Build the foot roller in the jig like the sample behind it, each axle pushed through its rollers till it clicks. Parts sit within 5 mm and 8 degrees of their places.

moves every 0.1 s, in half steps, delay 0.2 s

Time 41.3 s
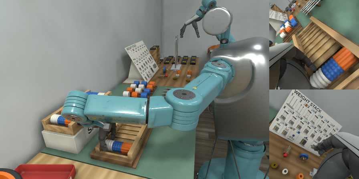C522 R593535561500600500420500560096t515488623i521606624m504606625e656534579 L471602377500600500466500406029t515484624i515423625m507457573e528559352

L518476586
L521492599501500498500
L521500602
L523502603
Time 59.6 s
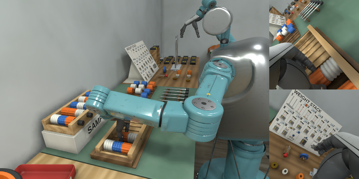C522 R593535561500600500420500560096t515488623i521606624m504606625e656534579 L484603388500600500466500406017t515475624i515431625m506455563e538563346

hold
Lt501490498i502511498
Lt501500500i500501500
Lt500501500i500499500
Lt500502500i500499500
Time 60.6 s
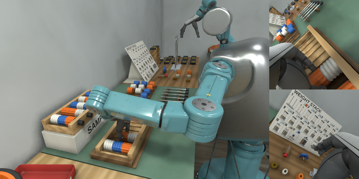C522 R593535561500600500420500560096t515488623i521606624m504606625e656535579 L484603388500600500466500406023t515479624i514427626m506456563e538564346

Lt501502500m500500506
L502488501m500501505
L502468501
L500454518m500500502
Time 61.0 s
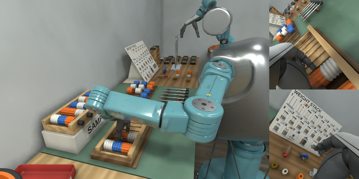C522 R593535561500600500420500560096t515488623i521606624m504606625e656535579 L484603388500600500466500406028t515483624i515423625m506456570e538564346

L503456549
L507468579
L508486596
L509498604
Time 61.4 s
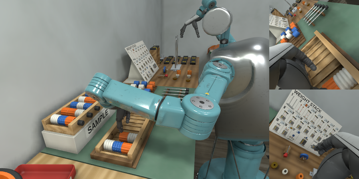C522 R593535561500600500420500560096t515488623i521606624m504606625e656535579 L484594395500600500466500406029t515483624i515423625m506457574e536562347

L509500607
L509500607
L509500607
L510500606
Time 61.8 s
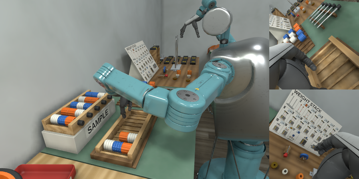C522 R593535561500600500420500560096t515488623i521606624m504606625e656535579 L486593417500600499466500406029t515483624i515423625m506457574e529559352

L510500606e453478546
L509500607e453472552
L507500606e454472561
L506502605
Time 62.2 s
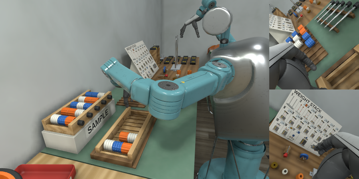C522 R593535561500600500420500560096t515488623i521606624m504606625e656534579 L488594438501600499466500406029t515483624i515423625m506456574e519556361

L504500606
L502500606
L499500607
L496502607e469482592
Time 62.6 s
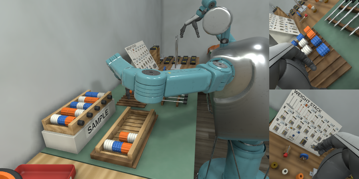C522 R593535561500600500420500560096t515488623i521606624m504606625e657534579 L489593464500600500466500406029t515483624i515423625m506456574e509550376

L492500606
L490500604
L491502603499498502500
L491500592
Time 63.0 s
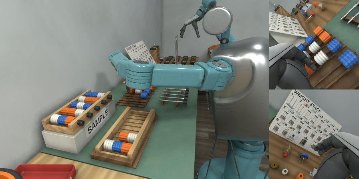C522 R593535561500600500420500560096t515488623i521606624m504606625e657534579 L488594487501600500466500406029t515483624i515423625m506457574e502547396

L493500573
L495500546
L497500519
Le502494501
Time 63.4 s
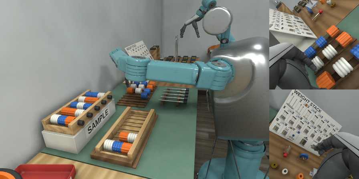C522 R593535561500600500420500560096t515488623i521606624m504606625e657534579 L487594505500600499466499406029t515483624i515423625m506456574e500547416

hold
hold
hold
L500522500503500500500
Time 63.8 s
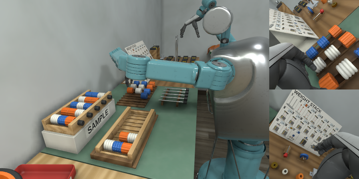C522 R593535561500600500420500560096t515488623i521606624m504606625e657534579 L486594506500600499467499406029t515483624i515423625m506456574e500546419

L500540500
L498548499
L500540500
L500524500
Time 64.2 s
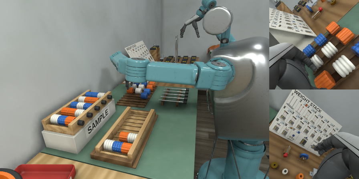C522 R593535561500600500420500560096t515488623i521606624m504606625e657534579 L486599506500600500467500406029t515483624i515423625m506456574e500549418

L500508500
hold
hold
Lt500498500i500503500
Lt500495500i500505500
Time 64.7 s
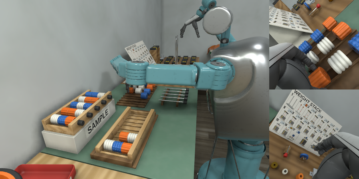C522 R593535561500600500420500560096t515488623i521606624m504606625e657534579 L486604506500600500467500406029t515483624i515423625m506457574e500552418

L500500500i500505500
Lt500496500i500505500
Lt500497500i500505500
Lt500497500i499500500
Lt500497500i500499500
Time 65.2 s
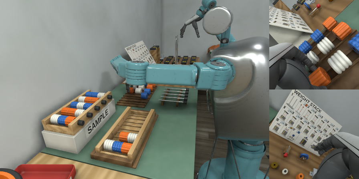C522 R593535561500600500420500560096t515488623i521606624m504606625e657534579 L486604506500600500467500406022t515479624i515427626m506457574e500552418

Lt500496500
Lt499501500i500503500
Lt500494499i501511498m500500499
Lt501486497i502518496m500500497
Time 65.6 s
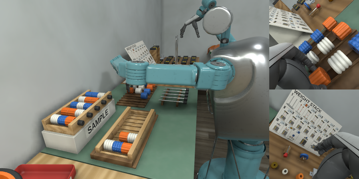C522 R593535561500600500420500560096t515488623i521606624m504606625e657534579 L486604506500600500467500406019t516476624i515427626m506456574e500552418

Lt502480494i503522493
L500496500t502480494i503520494m500500497
L500476500t502479494i503521494m500500497
L500452494m500500497e502472494
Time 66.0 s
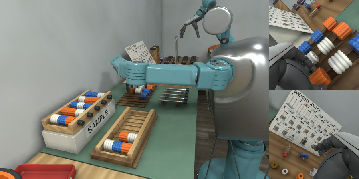C522 R593535561500600500420500560096t515488623i521606624m504606625e657534579 L486604506500600500467500406017t515475624i515430625m506456571e500552418

L503440471i502521494m500500497e503466469
L505444444m500500497e503472444
L506466419e503486422
L510490401m500500497e508500404
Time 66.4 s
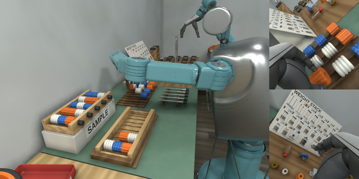C522 R593535561500600500420500560096t515488623i521606624m504606625e657534579 L486597505500600500467500406017t515475624i516430625m506456568e500547415

L510500396e514506399
L508500394
L504500393m500499498
L498500394
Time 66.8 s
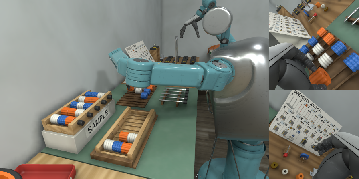C522 R593535561500600500420500560096t515488623i521606624m504606625e657534579 L488591484500600501467500406017t515475624i516431625m506456564e502546395

L493500394500502503500
L489498396502502504500
L484500395502500504500
L481500395500500506500
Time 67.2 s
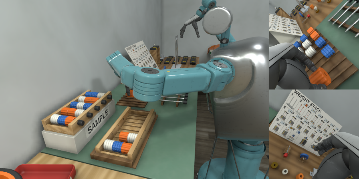C522 R593535561500600500420500560096t515488623i521606624m504606625e657534579 L489591464499600501467501406017t515475624i516431625m506455563e509550375

L480500397
L480500397499500504500
L479500395500500506500
L479498395502500504500
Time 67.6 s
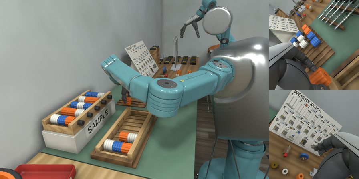C522 R593535561500600500420500560096t515488623i521606624m504606625e657534579 L484591438495600503466501406017t515475624i516431625m506455563e519555361

L480498397502500504500
L480500397500500506500e535518472
Re496500502 L480500397500500506500e528520479
L479500401500500506500t503479494i502520494
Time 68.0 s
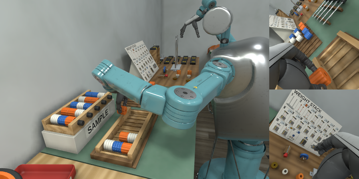C522 R593535561500600500420500560096t515488623i521606624m504606625e657534579 L480591415491600504466501406017t515475624i516431625m506455563e528558352

L484504420
L489510441499500502500
L493508471
L498502490
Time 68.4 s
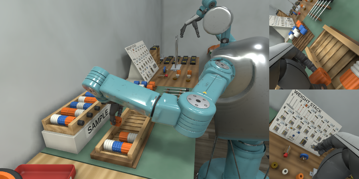C522 R593534561500600500420500560096t515488623i521606624m504606625e656535579 L476591395487599506466501406017t516475624i515431625m506455563e534562348

L500500500
hold
hold
hold
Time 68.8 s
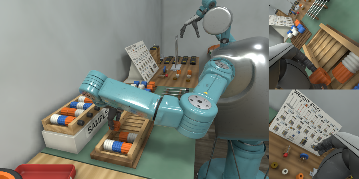C522 R593535561500600500420500560096t515488623i521606624m504606625e656535579 L475592391487599505466501406017t517475624i515431625m506455563e534562348

hold
L499498502
hold
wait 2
L503506500502500501500
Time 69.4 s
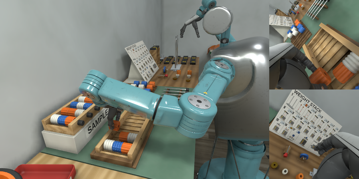C522 R593535561500600500420500560096t515488623i521606624m504606625e656535579 L475592391487599505466500406017t517475624i515431625m506455563e534562348

L504512498
L507514495
L508514496
L504512498498500499500
L500512500498500496500
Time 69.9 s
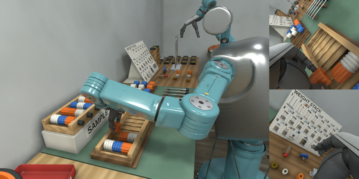C522 R593535561500600500420500560096t515488623i521606624m504606625e656535579 L476594390487599506466501406017t517475624i515431625m506455563e535562347

L496518502496500489500
L493524502493500484500
L493528502493500484500
L496526502496500489500
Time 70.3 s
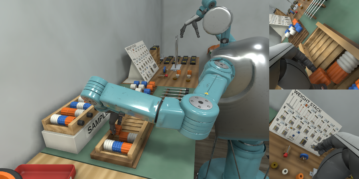C522 R593535561500600500420500560096t515488623i521606624m504606625e656535579 L476597390490599504466501406017t516475624i515431625m506455563e535562348

L499522502
L499516502498500499500
hold
hold
